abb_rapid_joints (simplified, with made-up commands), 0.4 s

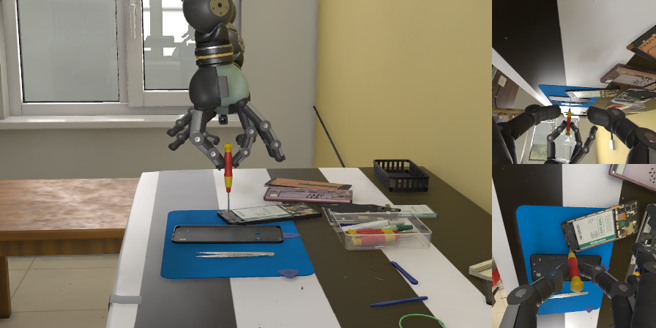R joints 99 -11 -122 111 -61 -8 -158, 343 55 807, 12 -4 -99, 98 13 12, 6, tips 0 -12 144, 23 78 145, 0 11 146, -23 78 145. L joints 75 81 -117 112 -31 24 -63, 348 270 788, 0 -71 -71, 100 0 0, 29, tips 0 24 129, 23 -102 129, 0 -23 131, -23 -103 129. Torso joints 724. Base. Camera 321 -1054 1051, 4 97 -22, 100 -4 0
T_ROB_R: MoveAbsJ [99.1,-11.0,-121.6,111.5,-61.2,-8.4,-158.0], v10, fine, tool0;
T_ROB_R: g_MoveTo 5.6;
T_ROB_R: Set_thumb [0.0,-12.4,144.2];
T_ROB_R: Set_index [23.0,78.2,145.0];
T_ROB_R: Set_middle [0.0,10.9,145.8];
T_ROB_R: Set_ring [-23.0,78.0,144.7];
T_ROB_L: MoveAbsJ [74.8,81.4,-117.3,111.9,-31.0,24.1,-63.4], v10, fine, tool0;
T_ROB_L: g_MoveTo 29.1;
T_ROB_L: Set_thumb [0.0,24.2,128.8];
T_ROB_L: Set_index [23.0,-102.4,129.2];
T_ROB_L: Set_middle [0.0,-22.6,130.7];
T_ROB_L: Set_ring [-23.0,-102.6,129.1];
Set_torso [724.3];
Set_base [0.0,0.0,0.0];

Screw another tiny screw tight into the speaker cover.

T_ROB_R: MoveAbsJ [98.1,-11.3,-122.7,110.8,-60.7,-9.2,-158.4], v30, fine, tool0;
T_ROB_R: g_MoveTo 0.0;
T_ROB_R: Set_thumb [0.0,5.8,135.8];
T_ROB_R: Set_index [23.0,77.9,145.1];
T_ROB_R: Set_middle [0.0,-18.4,129.6];
T_ROB_R: Set_ring [-23.0,78.3,144.6];
T_ROB_L: Set_thumb [0.0,24.1,128.8];
T_ROB_L: Set_index [23.0,-101.6,130.0];
T_ROB_L: Set_middle [0.0,-22.7,130.7];
T_ROB_L: Set_ring [-23.0,-102.6,129.2];
